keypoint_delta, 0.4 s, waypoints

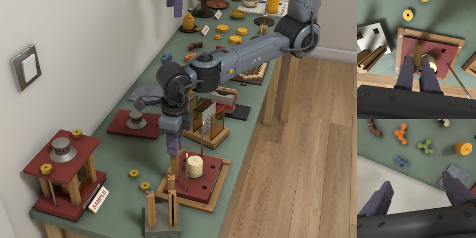R -19 612 1498, 0 100 0, 29 0 -96, 94. L -13 722 828, 0 100 0, 33 0 94, 17. Base. Camera 869, 0 60 80, 100 0 0

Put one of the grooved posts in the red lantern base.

R500500500 L500510500498500492503500507 B500500500
